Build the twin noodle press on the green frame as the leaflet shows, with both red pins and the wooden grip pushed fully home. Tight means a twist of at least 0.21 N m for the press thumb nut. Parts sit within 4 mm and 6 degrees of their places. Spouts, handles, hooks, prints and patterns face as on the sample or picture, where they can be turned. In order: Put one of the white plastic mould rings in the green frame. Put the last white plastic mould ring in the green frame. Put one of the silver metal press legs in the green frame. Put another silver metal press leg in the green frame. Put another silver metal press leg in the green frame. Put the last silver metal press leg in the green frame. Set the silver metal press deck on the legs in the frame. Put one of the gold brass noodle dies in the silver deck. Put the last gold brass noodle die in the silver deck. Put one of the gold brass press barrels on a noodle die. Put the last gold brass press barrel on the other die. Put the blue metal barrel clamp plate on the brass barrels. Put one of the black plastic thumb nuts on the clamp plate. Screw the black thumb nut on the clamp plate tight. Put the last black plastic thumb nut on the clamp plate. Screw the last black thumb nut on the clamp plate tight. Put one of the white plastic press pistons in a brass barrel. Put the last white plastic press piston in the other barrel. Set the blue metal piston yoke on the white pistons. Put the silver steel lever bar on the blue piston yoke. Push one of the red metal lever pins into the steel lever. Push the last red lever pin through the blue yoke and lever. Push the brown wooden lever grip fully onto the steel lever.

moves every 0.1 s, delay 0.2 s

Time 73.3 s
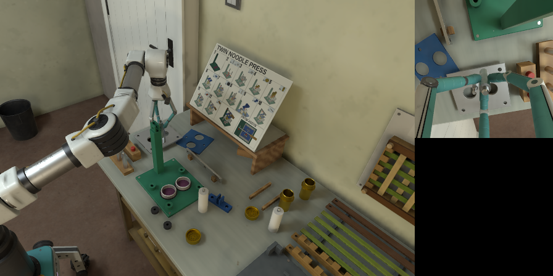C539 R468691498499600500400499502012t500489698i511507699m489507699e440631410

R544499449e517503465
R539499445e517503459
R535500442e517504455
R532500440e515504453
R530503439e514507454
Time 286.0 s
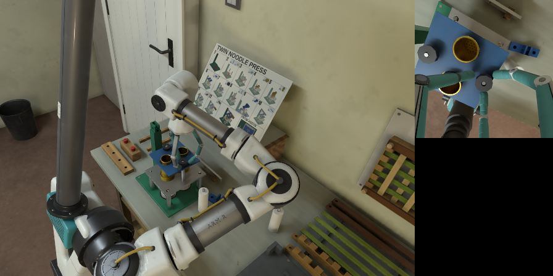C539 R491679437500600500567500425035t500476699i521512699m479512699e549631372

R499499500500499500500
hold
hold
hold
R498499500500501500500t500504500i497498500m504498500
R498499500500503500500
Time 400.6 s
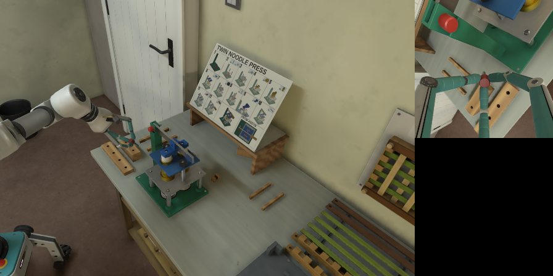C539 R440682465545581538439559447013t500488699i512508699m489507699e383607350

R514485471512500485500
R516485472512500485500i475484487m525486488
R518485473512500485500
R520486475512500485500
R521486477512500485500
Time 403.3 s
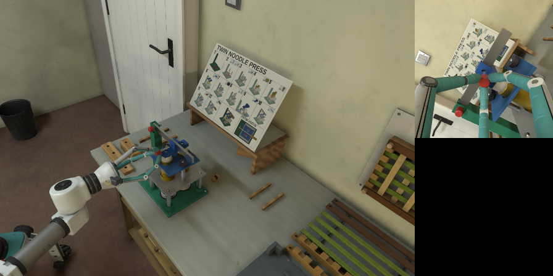C539 R469668435576500565500600500013t500488699i511507699m489507699e374670307

R500498504499500501500
R502498506
R504497507499501501500
R506498507499501501500
R506498506
R506499507
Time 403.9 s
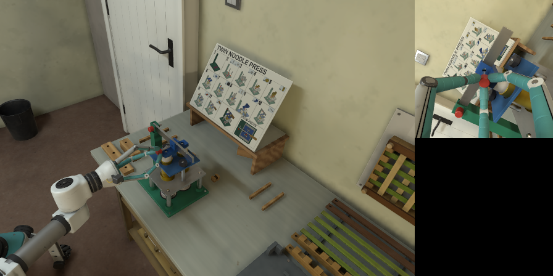C539 R470668436576501565499600499013t500488699i511507699m489507699e376668309

R506498507
R506498508
hold
Rt500518493m525487489
hold
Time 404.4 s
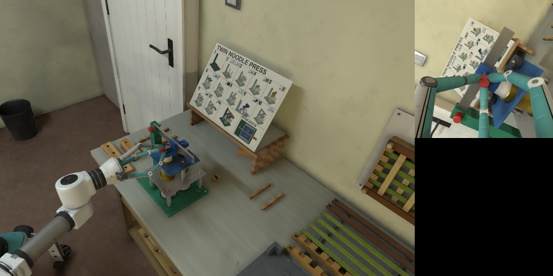C539 R473668438577502564498600499013t500488699i512507698m489507699e378668311

R501499503
hold
hold
R503499505
R506499507
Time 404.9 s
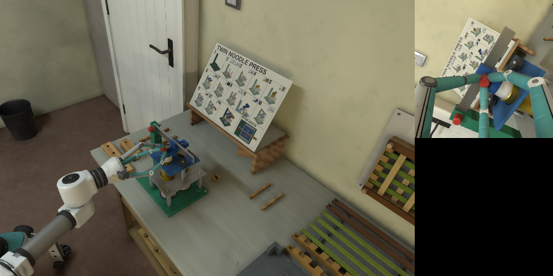C539 R473668439577502564498600499013t500487699i512506698m490506699e378668312

R508500509e507500508
R509500510
R509499510
R509499509
R506499508
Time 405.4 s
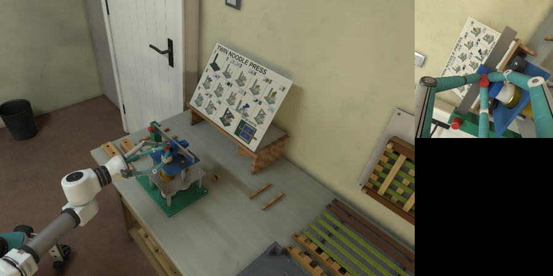C539 R476668441577502564498600499013t500487699i512506698m490506699e380667314

hold
Ri474487488m524487489
hold
hold
R502499504
R504499506
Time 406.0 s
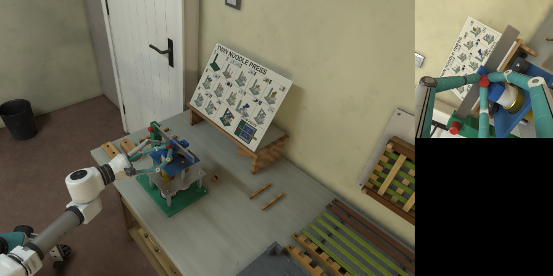C539 R478668443577502564498600498013t500487699i512506698m490506699e382667316

R506499507
R506499508
R507499508
R506500508
R505500507
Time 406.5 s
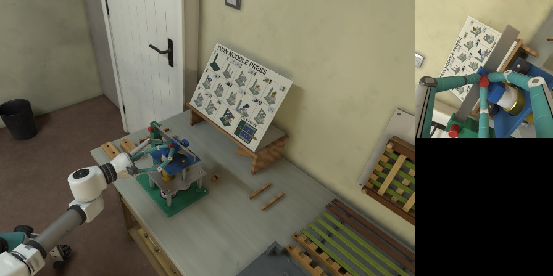C539 R479668444577502564498600498013t500488698i512506698m490506699e383667318

hold
Rm523486490
R504500506
Rt500519493i475486489m524485489
hold
hold
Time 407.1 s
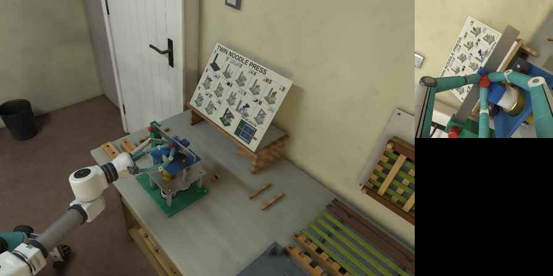C539 R480668444577502564498600499013t500488698i513506698m490507698e383668318

R502500504
R499500502
R497500500
R494499498
R492499497
R492499496
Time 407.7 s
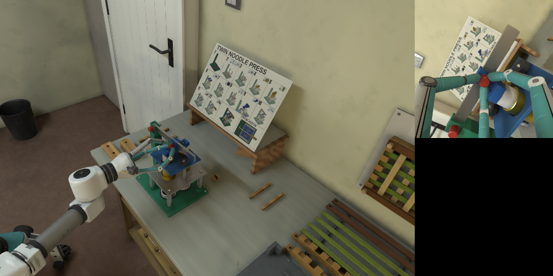C539 R479668444577502564498600499013t500488698i513506698m490506698e383667317

R494499498
hold
hold
hold
hold
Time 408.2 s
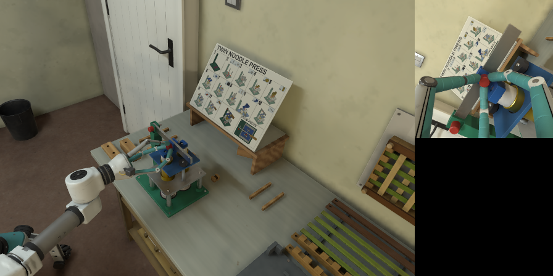C539 R477668443577502564498600499013t500488698i513506699m490506699e382667316

R499497500t500511497i486492495m514492495
R499496501t500501500i499499500m501499500
Rt500499500i501500500m499500500
R499496501t500498500i501500500m499500500
Ri501500499m499500499
Rt500497500i501501499m499501499
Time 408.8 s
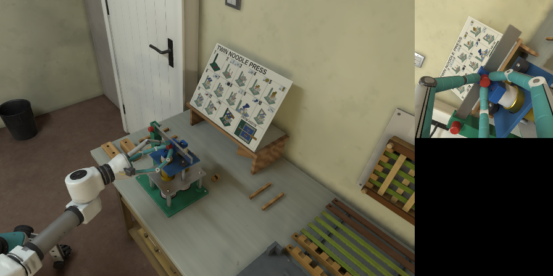C539 R477668442577502564498600499018t500486699i515508699m487508700e381667315

Ri502501499m498501499
hold
R495499498t500495500i504503500m495503500
R487499492t500489501i509506501m490506501
R484493486501500502500t500484501i512508501m486507501
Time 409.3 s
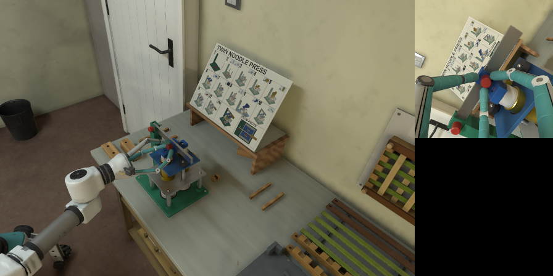C539 R477667442577502564498600499025t500482699i518510698m484510699e381667315

R486482484502501505500i509505501
R494471482503503508500
R501465480503504511500i501501500m498501500
R506462476504505513500
R509461472504506514500
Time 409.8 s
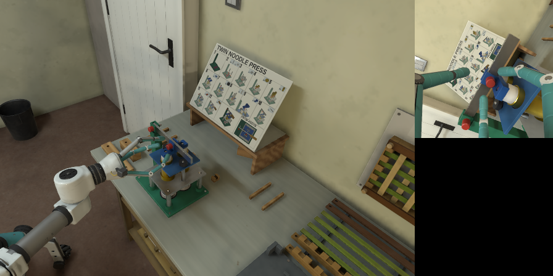C539 R474662436577505563492600501055t500466700i530517700m471516700e377663310

R510462470505507513500
R511463469505507513500
R511468471505507513500
R510474473505508513500
R507483479504507511500
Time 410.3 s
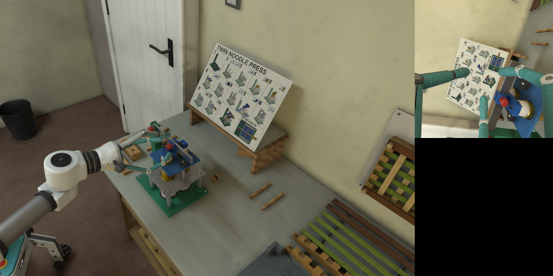C539 R479646422581518557472596510055t500466700i530517699m470517700e371644306

R504493486504506509500
R502500492502505506500
hold
hold
R499499501
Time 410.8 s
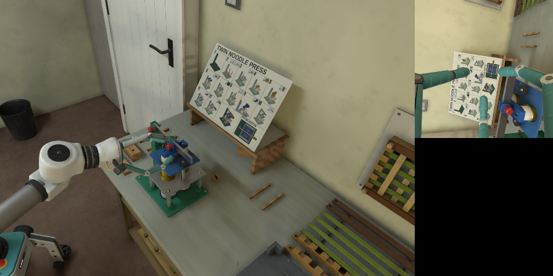C539 R482644416582525551462591517055t500466700i530517699m470517700e369638306

R499499501500500500500
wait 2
B501505502
B503514506
B505525510
B506535514
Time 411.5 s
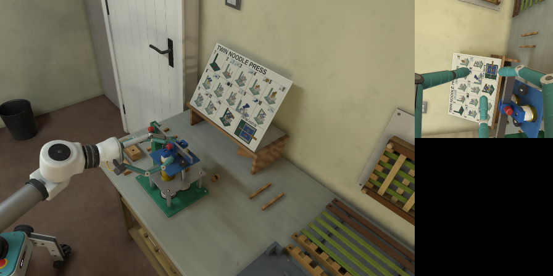C539 R483644418582525551461591517055t500466700i530517699m470517700e371638309

B508543518
B509550521
B510556523
B511560525
B512563527
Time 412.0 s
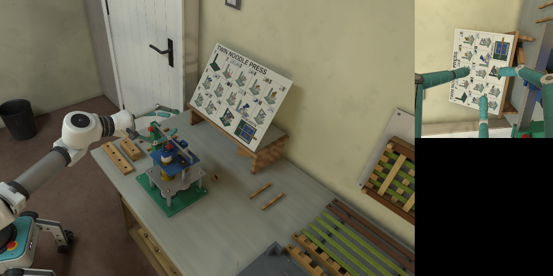C539 R481644460578526557460591514055t500466700i530517699m470517700e378637342

B512566528
B512566527
B511565527
B511562526
B510557524
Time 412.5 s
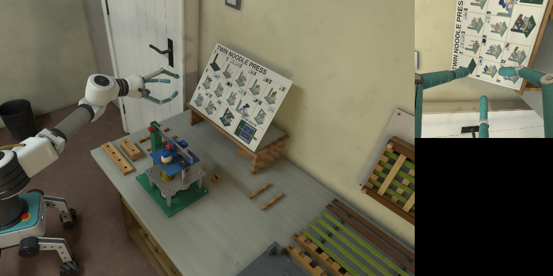C539 R475644512572526564459591510055t500466700i530517699m470517700e383638380

B509551522
B508544519
B507536515
B505527511
B503517507
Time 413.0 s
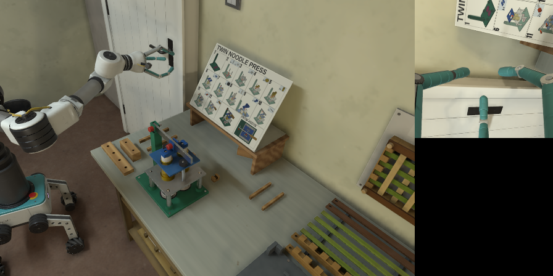C539 R466644558567526570459591506055t500466700i530517699m470517700e385638419

hold
hold
hold
hold
hold
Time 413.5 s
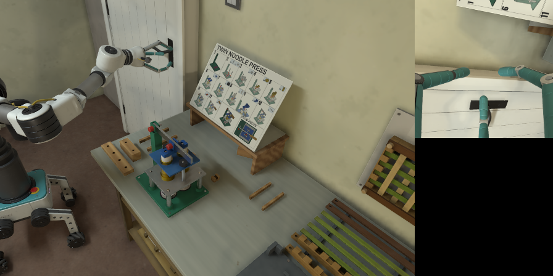C539 R464644566566526571458591506055t500466700i530517699m470517700e384638429

hold
hold
hold
R498498501
hold
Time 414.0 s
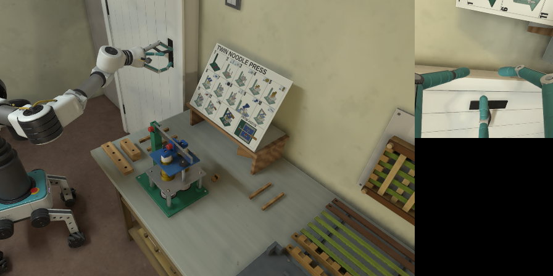C539 R464644567566526571458591506055t500466700i530517699m470517700e385638430

hold
R501502497500501502500
R504507492501503504500
R508514485501506507500
R511519479502508509500
R512523476502509511500
R513524475503509512500
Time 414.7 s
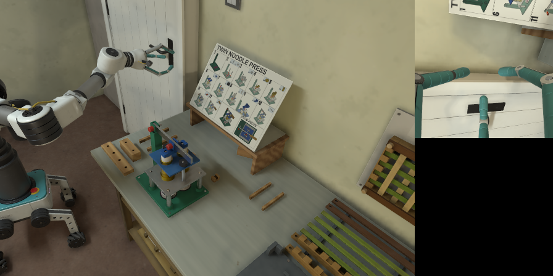C539 R466648562568529568453588509055t500466700i530517699m470517700e384639429

R514525474503510511500
R514525474503511511500
R514525474503511511500
R514524475503512511500
R514525474503512510500
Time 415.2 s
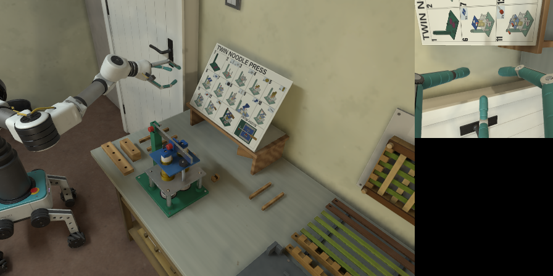C539 R473660551571538559441578520055t500466700i530517699m470517700e383642426

R514525474503512509500e499505497
R514525474503512509500
R514525474503513509500
R514525475503513508500
R514525474504514508500
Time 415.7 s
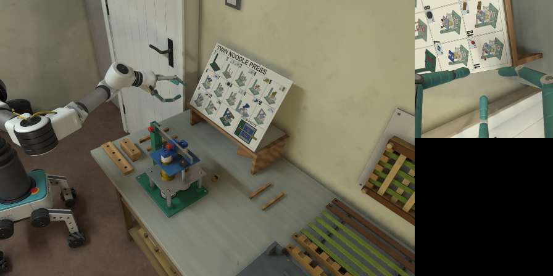C539 R480670540574546550435569533055t500466700i530517699m470517700e382644424

R515525474504514507500
R515525474504514507500
R515526474504514506500
R515526474504514506500
R515526474504514506500
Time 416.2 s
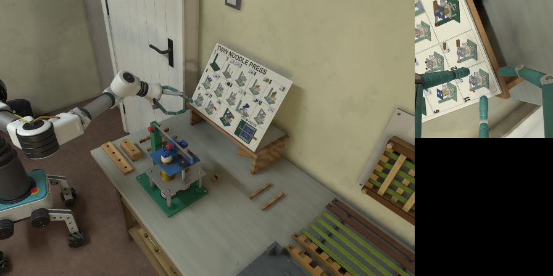C539 R487682529577552537436559549055t500466700i530517699m470517700e382647424

R514526474504514505500e503506503
R515526475504515504500
R515526476504515504500
R517526477504515503500
R518527479504515503500
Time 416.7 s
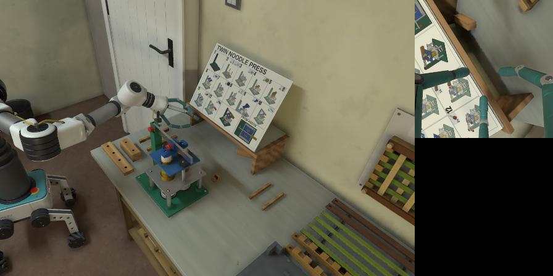C539 R495694517579556524444551565055t500466700i530517699m470517700e383650425

R521526482505515502500
R522526484505516502500
R524526487505516501500
R525525490504515500500
R521521494503512500500
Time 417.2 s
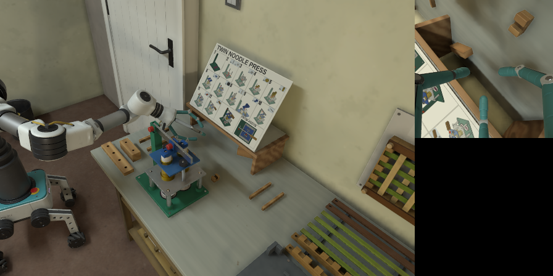C539 R505707508580559509459543580055t500466700i530517699m470517700e388655431

R516515496502509500500e511506520
R509507499
R503502500501503499500
R500500500
hold
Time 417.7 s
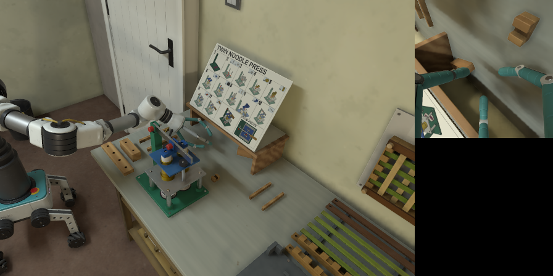C539 R512713505581559501469541586055t500466700i530517699m470517700e391657437

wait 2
Rt500496500i495497502m497502500
Ri488493497
Ri488493497
Ri488493497
Ri488493496
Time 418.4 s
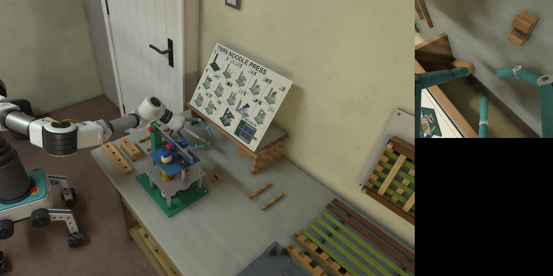C539 R512714505581558501470540587053t500463700i521512698m468518699e391657438

Ri489493496
Ri489493495
Ri489494495
Ri489494494
Ri489494494
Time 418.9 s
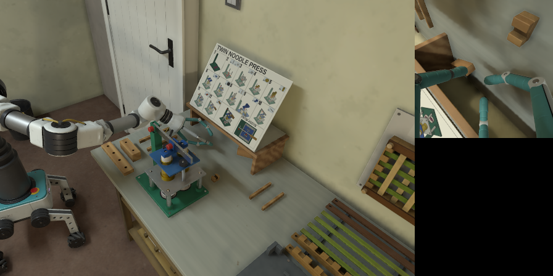C539 R512714505581558501470540587039t500462700i503501692m467519699e391657438

Ri490494494
Ri490494493
Ri490494493
Ri490495493
R501501501i491495492
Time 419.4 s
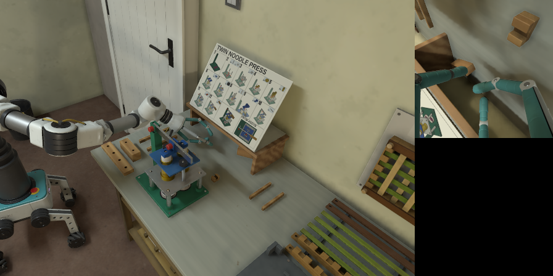C539 R512714505581558501470540587047t500462700i487493683m467519699e391657438

R505507501i491495492
R509515501i491495492
R513521501i492495491
R516523501i493496492
R519520500500499500500i495497493
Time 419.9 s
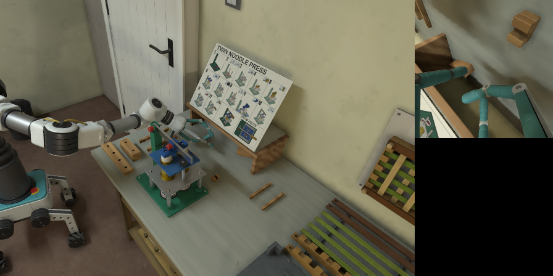C539 R514716505581559501470540587059t500462700i472484670m467519699e392658439

R522515500i497498494
R526508500i498499495
R528503500i499499495
R529499500500500498500i499499495e512505530
R527498500500500497500i499499495
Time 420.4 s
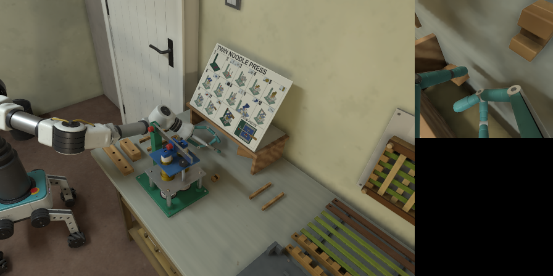C539 R524725506581559501469540586065t500462700i464479658m467519699e396663448

R522498500499500495500i499500495
R514499500i499500495
R506499500500500497500i499500495
Ri499499495
Ri500499495
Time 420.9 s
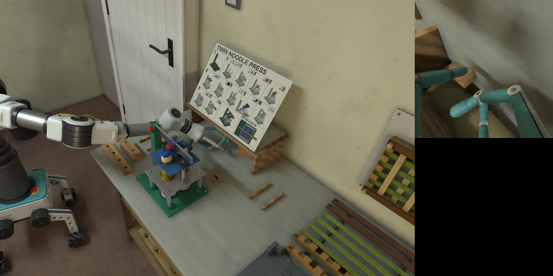C539 R534725506583556501471542586066t500462700i462478650m467519699e398665455

Ri500500495
Ri500500495
R500498500
R505498500500500499500i500500497
R512498500500500498500i500500497
R518499499499500496500i500500497
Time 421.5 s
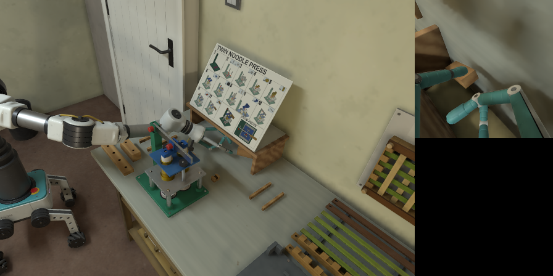C539 R535725506584555501471542586067t500462700i461478640m467519699e398665456

R522499497499501495500i500500497
R523500495500500494500i500500497
R523499493500500495500i500500497
R519499493500500495500i500500497
R514499495500500495500i500500497
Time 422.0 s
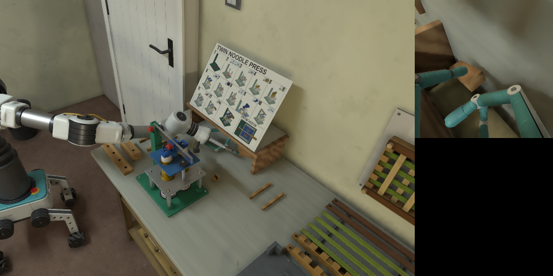C539 R544725505587550501474543586067t500462700i461478635m467519699e399670465

Ri500500497
R501499498i500500497
Ri500500497
Ri500500497
R497498500i500500497
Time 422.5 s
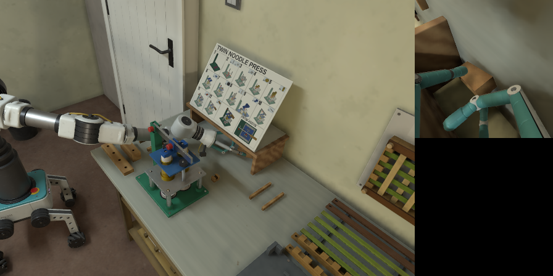C539 R549725503589546501476544586067t500462700i461478630m467519699e399674470

Ri500500497
Ri500500497
Ri500500497
R495498500
Ri501500498
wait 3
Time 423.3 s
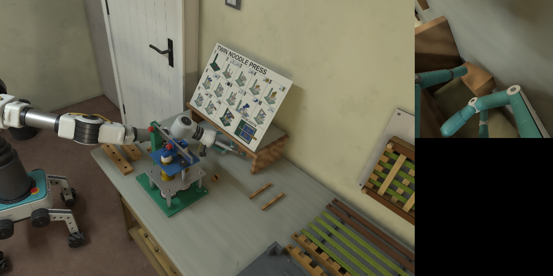C539 R549725503589546501476544586067t500462700i462478623m467519699e399674470

Rt500504501m504498501
hold
Rt500505500m504498500
Rt500506500m505497500
Rt500506500m505497500
Rt500505500m505497500
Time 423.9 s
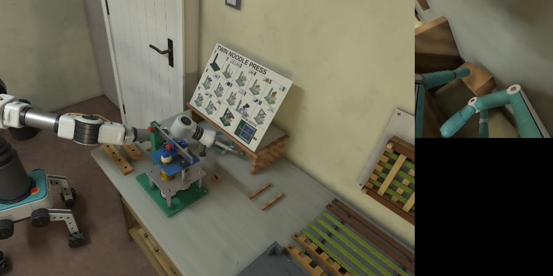C539 R549725503589546501476544586060t500468700i462478623m472516700e399674470

Rt500506500m505497500
Rt500506500m505497500
Rt500506499m505497499
Rt500505499m505497499
Rt500504499m504498499
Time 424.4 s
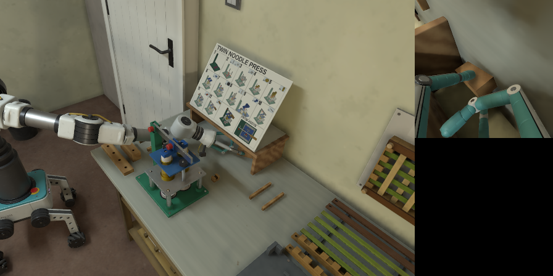C539 R549725503589546501476544586046t500479700i462478623m481511700e399674470

Rt500506500m505497500
hold
Rt500506499m504496500
R495498500500501500500t500506498m506494498
R491496499500502502500t500505498m506493498
R483495496500505504500t500504498m505492498
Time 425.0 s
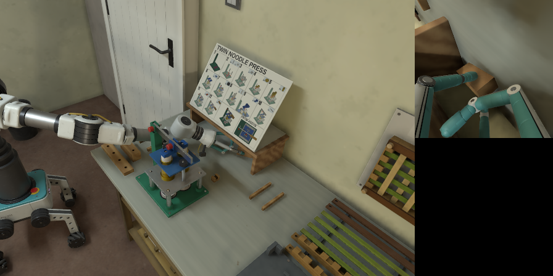C539 R549725503589546501476544586043t500482700i462478623m482511701e399674469

R474495493500507505500
R468495492500509506500
R465495491501510508500
R465495491501510510500e498483485
R465495491502510511500e499482488
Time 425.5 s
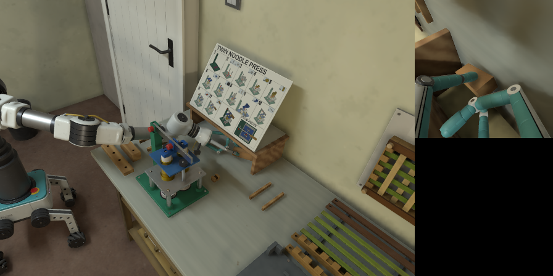C539 R542725501586550495480543588042t500482699i462478623m482510701e399670462

R465495491502511512500
R465495490503511513500
R464495491503511512500
R464495490502511510500
R464496490502511508500
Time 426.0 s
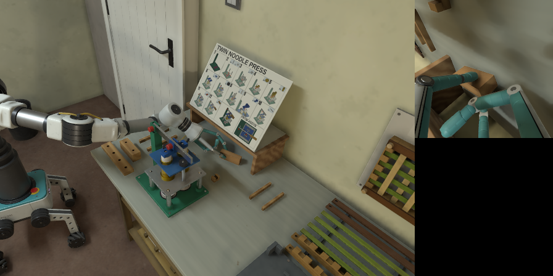C539 R526724495575564483488538592042t500482699i462478623m482510701e397661453

R465498490501511505500
R467499490500510502500
R471499493500509500500e496498491
R478499494500507500500
hold
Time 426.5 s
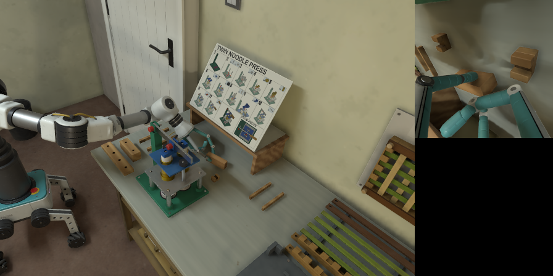C539 R513724490566571475498535594042t500482699i462478623m482510701e396659448

R493499499
R497499500
hold
hold
hold
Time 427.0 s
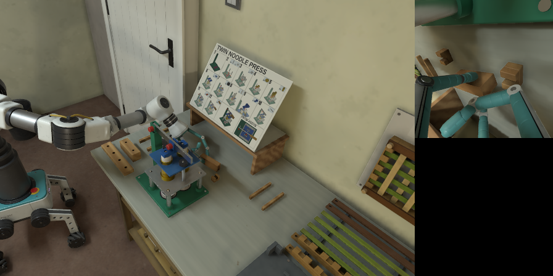C539 R508724488565571471504535594042t500482699i462478623m482510701e395658446

hold
R500499501
hold
R500499501
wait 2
Rt500496500m495503500
